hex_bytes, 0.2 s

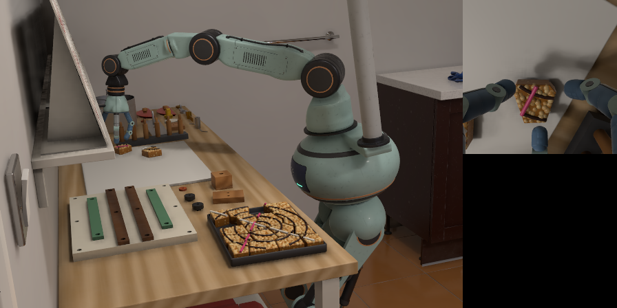R -432 500 1999, -10 99 -4, -20 2 98, 57, tips 0 -36 147, 31 18 147, -34 19 147. Base. Camera 1418, -2 28 96, 100 6 0

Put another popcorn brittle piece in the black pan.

75E83E7DF7DC70258A9BA800800800800800800800800800800800800
